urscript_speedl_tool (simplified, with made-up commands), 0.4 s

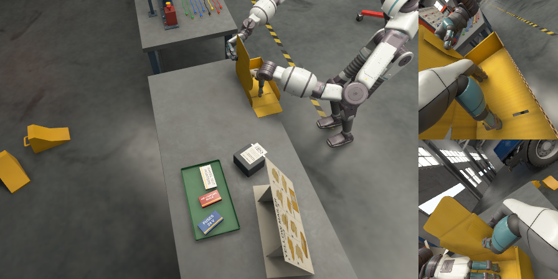R 76 1192 1465, 15 25 -96, -99 -1 -15, 7, tips 21 35 152, 29 62 154, 4 63 154. L 174 1329 1336, -12 99 -3, 39 2 -92, 119, tips 23 12 151, 30 -129 153, 6 -130 155. Base. Camera 2149, -6 81 58, 100 8 0

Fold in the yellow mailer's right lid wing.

right: speedl(in_tool([-0.001, -0.007, -0.012, 0.00, 0.00, 0.00]), a=5)
right: rq_move(209)
right: set_thumb([0.000, -0.019, 0.001])
right: set_index([0.000, 0.033, 0.001])
right: set_middle([0.000, 0.033, 0.003])
left: speedl(in_tool([0.000, 0.000, 0.000, 0.00, 0.00, 0.00]), a=5)
left: rq_move(26)
left: set_thumb([0.000, 0.000, 0.000])
left: set_index([0.000, 0.000, 0.000])
left: set_middle([0.000, 0.000, 0.000])
set_base([0.000, 0.000, 0.000])
